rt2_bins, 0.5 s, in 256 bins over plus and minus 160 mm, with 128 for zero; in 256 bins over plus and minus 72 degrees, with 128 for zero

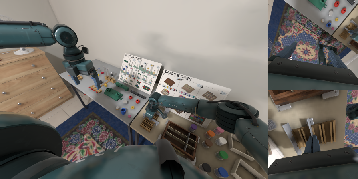R 466 2 814, -1 0 -100, -94 34 1, 2. L 373 338 1128, 0 0 -100, 0 -100 0, 110. Base. Head 16 43. Camera 109 23 1407, 71 20 -68, 28 -96 0

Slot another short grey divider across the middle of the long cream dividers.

0 127 127 145 128 128 128 255 128 128 128 128 128 128 0 128 128 128 128 128
